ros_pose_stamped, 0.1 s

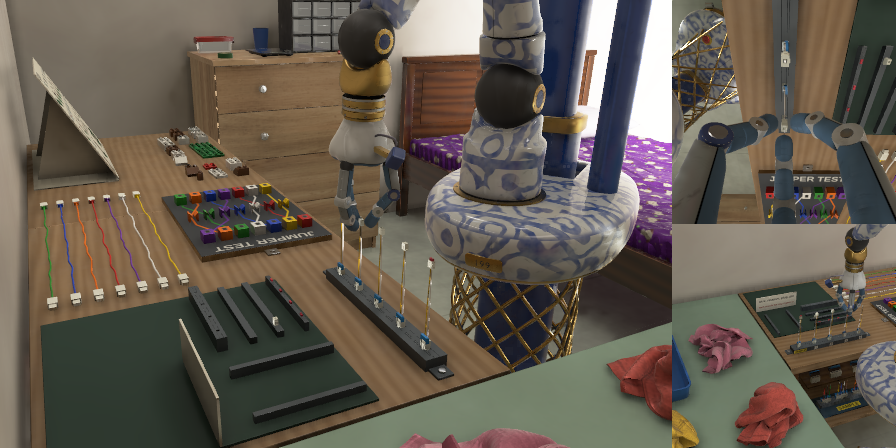R 358 -112 126, -2 -3 -100, 48 -88 1, 15, tips 0 -15 146, 14 8 147, -13 8 147. Camera 1073 298 430, -79 -50 -36, -54 84 1
pose: {position: {x: 0.3583, y: -0.1124, z: 0.1262}, orientation: {x: 0.969, y: 0.247, z: -0.015, w: 0.011}}
gripper: {position: 0.0146}
thumb: {thumb_x: 0.0000, thumb_y: -0.0151, thumb_z: 0.1464}
index: {index_x: 0.0135, index_y: 0.0078, index_z: 0.1468}
middle: {middle_x: -0.0131, middle_y: 0.0076, middle_z: 0.1467}

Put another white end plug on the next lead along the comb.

pose: {position: {x: 0.3582, y: -0.1126, z: 0.1261}, orientation: {x: 0.969, y: 0.247, z: -0.015, w: 0.011}}
gripper: {position: 0.0084}
thumb: {thumb_x: 0.0000, thumb_y: -0.0121, thumb_z: 0.1464}
index: {index_x: 0.0095, index_y: 0.0053, index_z: 0.1468}
middle: {middle_x: -0.0091, middle_y: 0.0051, middle_z: 0.1467}
